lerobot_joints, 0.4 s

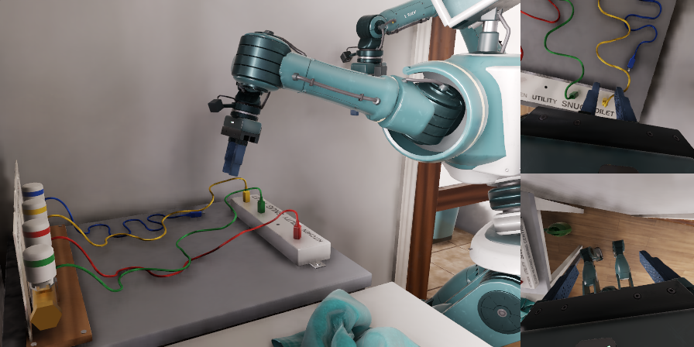R joints 147 26 -122 116 -44 72 -113, 341 -87 236, 0 0 -100, 0 -100 0, 110. L joints 117 49 -119 104 -89 90 -62, 469 305 124, 6 30 -95, 93 -37 -7, 28. Torso joints 314. Base. Camera -273 1049 418, 63 -72 -28, -75 -66 0
{"right_j1.pos": 146.7, "right_j2.pos": 25.8, "right_j3.pos": -122.0, "right_j4.pos": 115.5, "right_j5.pos": -43.8, "right_j6.pos": 72.0, "right_j7.pos": -112.9, "right_grip.pos": 100, "left_j1.pos": 116.7, "left_j2.pos": 48.7, "left_j3.pos": -119.1, "left_j4.pos": 103.5, "left_j5.pos": -88.8, "left_j6.pos": 89.6, "left_j7.pos": -62.3, "left_grip.pos": 25, "t1.pos": 314.2, "forward.pos": 0.0, "left.pos": 0.0, "turn_left.pos": 0.0}

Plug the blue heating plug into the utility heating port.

{"right_j1.pos": 146.7, "right_j2.pos": 25.8, "right_j3.pos": -122.0, "right_j4.pos": 115.5, "right_j5.pos": -43.8, "right_j6.pos": 72.0, "right_j7.pos": -112.9, "right_grip.pos": 100, "left_j1.pos": 109.7, "left_j2.pos": 49.6, "left_j3.pos": -113.8, "left_j4.pos": 83.0, "left_j5.pos": -76.5, "left_j6.pos": 85.9, "left_j7.pos": -86.7, "left_grip.pos": 25, "t1.pos": 314.2, "forward.pos": -0.1, "left.pos": 0.0, "turn_left.pos": 0.0}
